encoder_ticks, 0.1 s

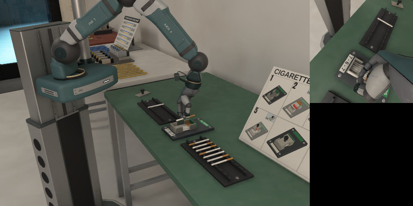R joints -30 47 95 51 -113, 483 204 64, 32 -45 -83, -75 41 -51, 0, tips 18 36 106, 19 53 108, 7 43 69. Torso joints 744. Base. Camera 1107 -672 590, -61 69 -38, 76 64 -6
1704,2586,3128,2628,760,0,18,36,106,19,53,108,7,43,69,744,0,0,2048

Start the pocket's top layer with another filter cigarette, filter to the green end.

1673,2577,3169,2586,792,0,18,38,105,19,51,107,7,43,68,744,0,0,2048
